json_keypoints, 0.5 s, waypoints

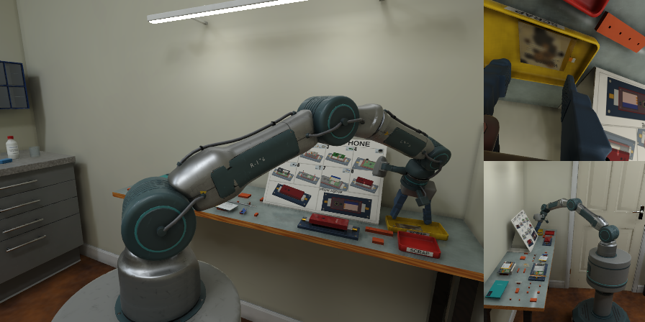R 665 -448 39, 36 20 -91, -13 98 16, 78. Base. Camera -327 -347 405, 88 42 -22, 43 -90 1
{"arm": {"points": [621.4, -471.8, 148.6, 670.9, -496.6, 31.3, 658.4, -400.1, 47.0]}, "base": [0.0, 0.0, 0.000]}

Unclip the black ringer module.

{"arm": {"points": [622.0, -471.5, 170.9, 670.1, -496.4, 53.1, 658.6, -400.0, 69.1]}, "base": [0.0, -0.2, 0.000]}
